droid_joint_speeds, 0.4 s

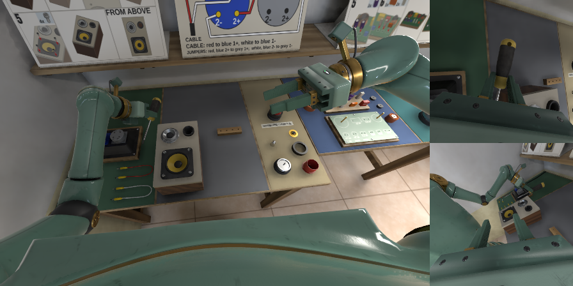R joints 46 70 -41 122 -62 65 -63, 373 -154 340, -3 94 -34, 95 -7 -29, 50. L joints 26 15 -7 99 65 -102 -146, 554 209 119, 47 -34 -81, -25 -94 24, 26. Torso joints 358. Base. Head -5 59. Camera 126 -5 596, 51 -4 -86, -9 -100 0

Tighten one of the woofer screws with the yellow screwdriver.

[0.00, 0.00, 0.00, 0.00, 0.00, 0.00, 0.00, 0.55, 0.09, 0.11, -0.26, 0.55, 0.86, -0.69, 0.41, 1.00, 0.000, 0.000, 0.000, 0.000, 0.00, 0.00]
